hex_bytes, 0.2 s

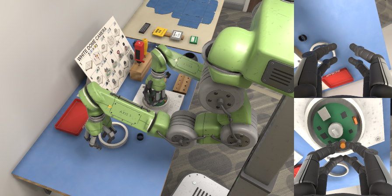R 43 937 870, -12 98 -14, 71 -1 -70, 8, tips 18 -12 146, 18 12 147, -18 6 146, -18 -6 145. L -161 873 597, 0 100 0, -77 0 -64, 27, tips 19 22 147, 18 -22 146, -18 -21 146, -18 22 147. Base. Camera 1042, 1 72 69, 100 -2 0

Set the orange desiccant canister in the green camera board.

7E780382A8038FC801FFF800800800800800800800800800800800800800800800800800800C82800800800800800800800800800800800800800800800
